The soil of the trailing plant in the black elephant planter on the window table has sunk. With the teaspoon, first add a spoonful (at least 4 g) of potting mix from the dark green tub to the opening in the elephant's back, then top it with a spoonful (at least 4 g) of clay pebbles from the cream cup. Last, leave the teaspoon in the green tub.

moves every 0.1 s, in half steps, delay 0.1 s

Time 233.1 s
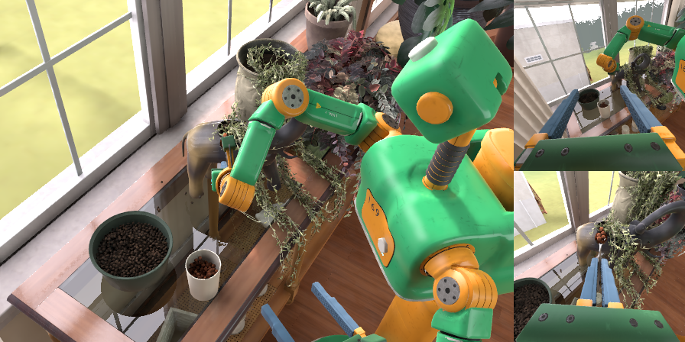C547 R495706447496557582600499505006e523650438 L524672344450517585587508549080e584701305

R489492549495534503500
R490496545492530503500
R490500542486528504500
R491502540483528507500
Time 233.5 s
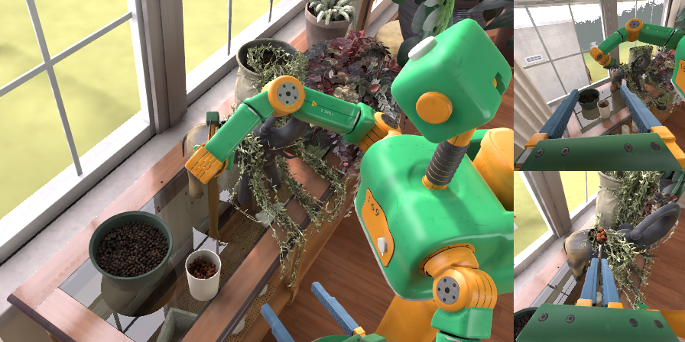C547 R493705457516562577598499480006e522653443 L524672344450517585587508549080e585701305

R494504537483524507500
R493504532485520508500
R496504523488514508500
R498502514492510506500
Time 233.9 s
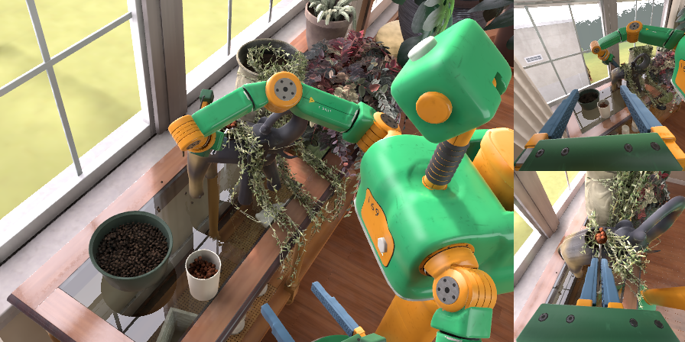C547 R491706464526572564593500463006e522654448 L524672345450517585587508549080e585701305

R502500507
R503500503
hold
hold
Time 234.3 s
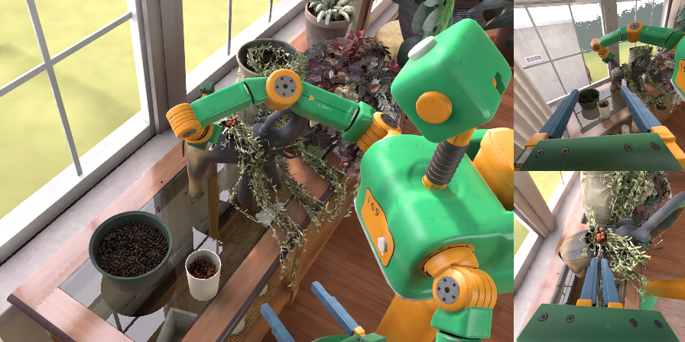C547 R491706465526574562592501460006e522655449 L524672345450517585587508549080e584701305

hold
hold
R504500498
hold
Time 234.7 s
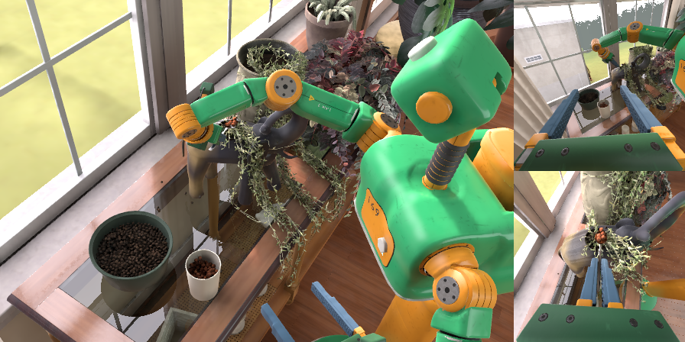C547 R491706465526574562592501460006e522655448 L524672345450517585587508549080e584701305

hold
R504500501499500499500
hold
hold
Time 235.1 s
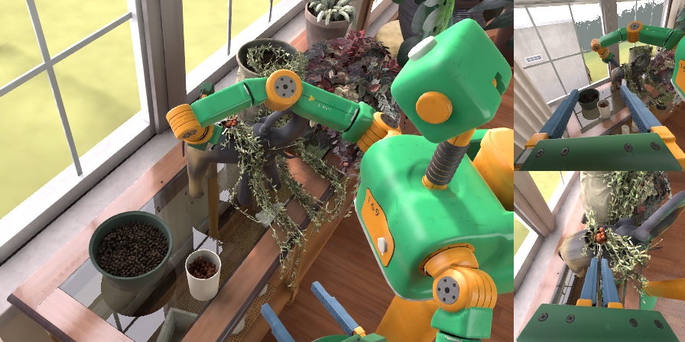C547 R491706465527574561592500460006e522655448 L524672344450517585587508549080e584701305

hold
hold
hold
hold
hold
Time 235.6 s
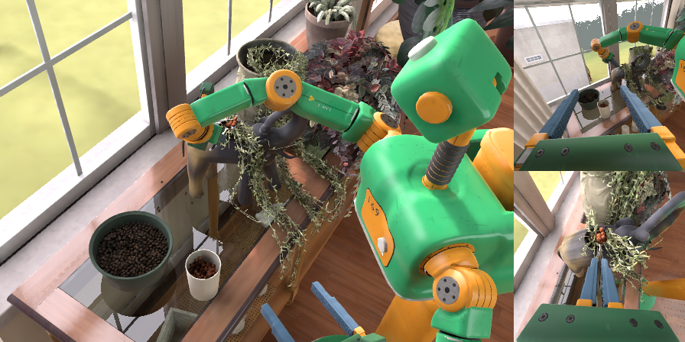C547 R491706465527574561592500460006e522655448 L524672345450517585587508549080e584701305

hold
hold
hold
hold
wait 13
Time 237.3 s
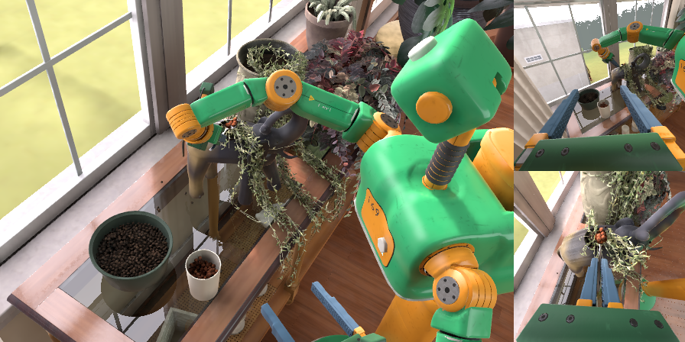C547 R491706465527574561592500460006e522655448 L524672345450517585587508549080e584701305

hold
hold
hold
hold
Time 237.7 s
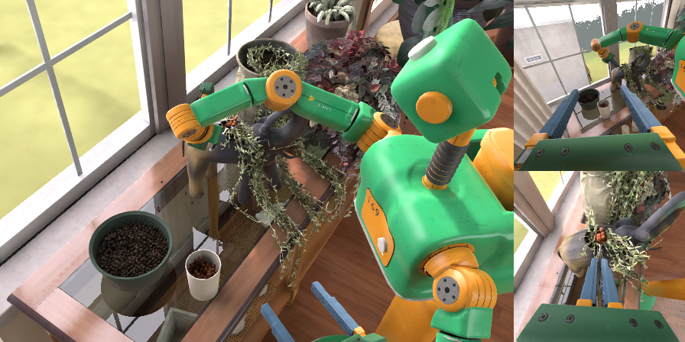C547 R491706465527574561592500460006e522655448 L524672345450517585587508549080e584701305

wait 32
R503498503497502503500
R503496505493504505500
R503494508486506507500
R502492510482506508500
R504490511481508510500
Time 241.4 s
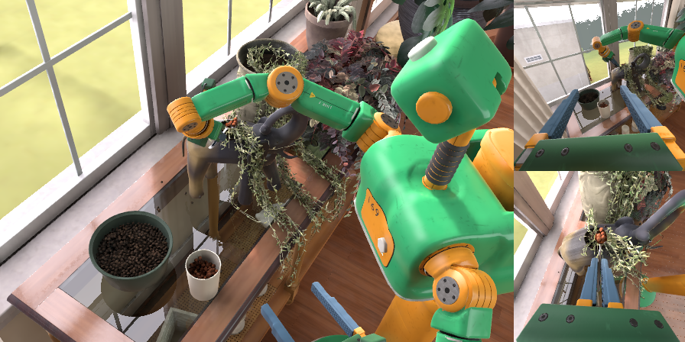C547 R491705466526579555590500457006e524653453 L524672344450517585587508549080e584701305

R504488511479508511500
R502488513479508511500
R502490510484508510500
R503492508486508509500
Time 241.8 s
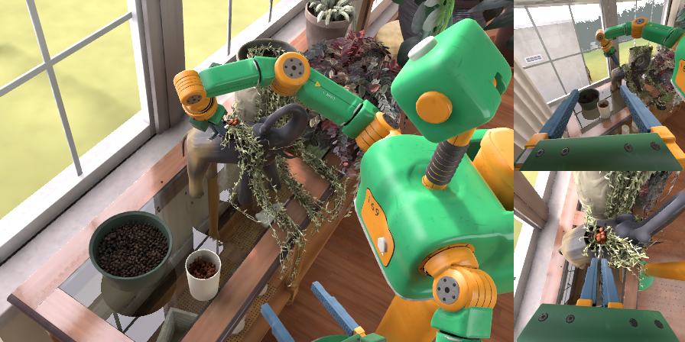C547 R490703468522589541588500452006e527651460 L524672345450517585587508549080e584701305

R502492507488506508500
R502492507489506506500
R502492507489506506500
R503492505489506506500
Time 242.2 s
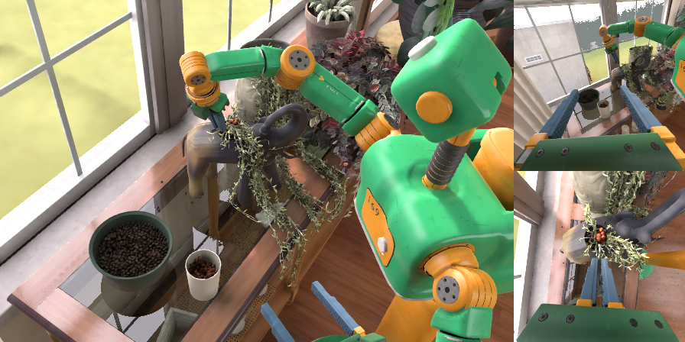C547 R490701470519593531585500448006e529650463 L524672345450517585587508549080e584701305

R503492505489506506500
R503494505492506506500
R503496505493504505500
R503496503496502504500
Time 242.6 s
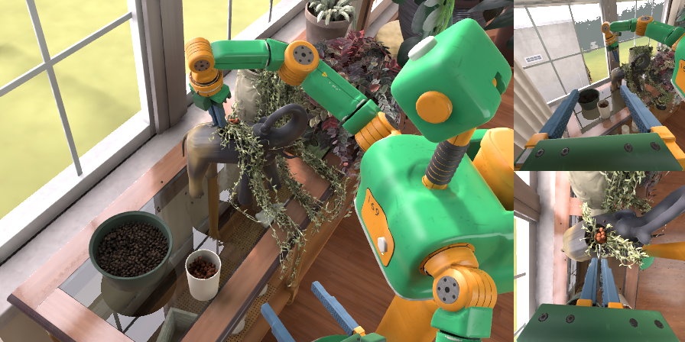C547 R490700471516596524583500444006e531650466 L524672345450517585587508549080e584701305

R501496501497502503500
R503498500
hold
hold
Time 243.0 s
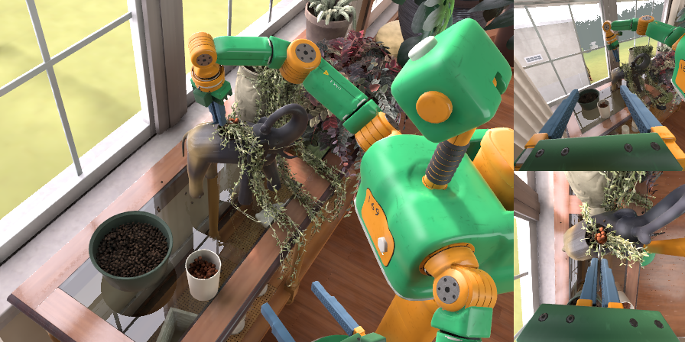C547 R490699471515596522582500443006e531650467 L524672345450517585587508549080e584701305

hold
hold
hold
hold
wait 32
